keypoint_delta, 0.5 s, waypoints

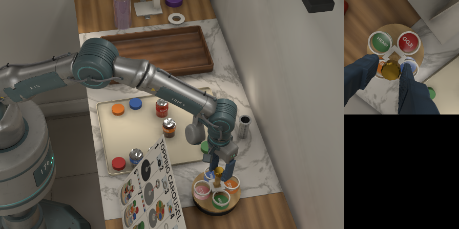R 170 1442 1014, 0 100 1, -67 -1 74, 38. Base. Camera 1589, 2 76 65, 100 -3 0

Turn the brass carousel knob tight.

R496500482515500562483500437 B500500500
